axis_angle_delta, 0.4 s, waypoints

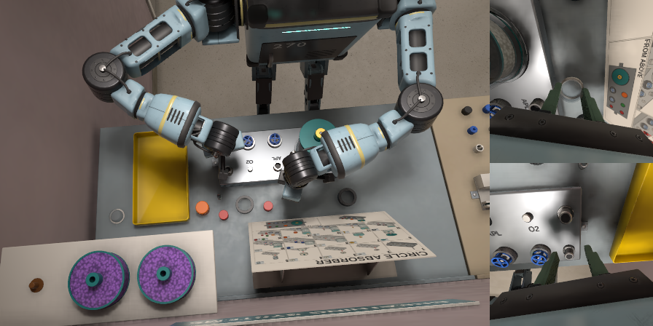R 352 -264 97, -23 -3 -97, 17 -98 -1, 49. L 484 -72 68, 0 0 -100, 94 -34 0, 37. Base. Camera 736 -205 1133, -31 0 -95, 7 100 -2

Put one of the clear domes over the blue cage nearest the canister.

right position: 4.9 -10.8 -1.1; rotation: 0.15 -0.99 -0.01 4.7; gripper: 5.2
left position: -9.8 -2.2 4.7; rotation: -0.08 -1.00 -0.01 0.2; gripper: 2.8
base: 0.0 0.0 0.0
